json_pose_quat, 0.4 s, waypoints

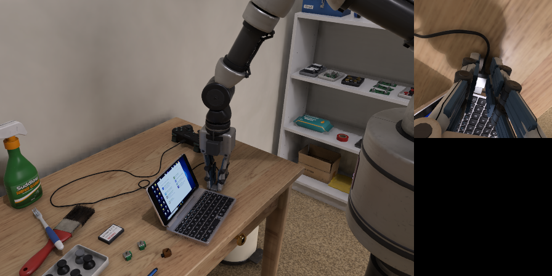R 473 211 784, -1 -1 -100, -94 -34 1, 16. Camera -28 873 1362, 55 -68 -48, -77 -64 1
{"arm": {"position": [0.473, 0.211, 0.784], "rotation": [0.004, 0.819, -0.573, 0.000], "gripper": 0.016}}

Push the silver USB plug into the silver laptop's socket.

{"arm": {"position": [0.467, 0.217, 0.784], "rotation": [-0.001, 0.789, -0.614, 0.002], "gripper": 0.009}}
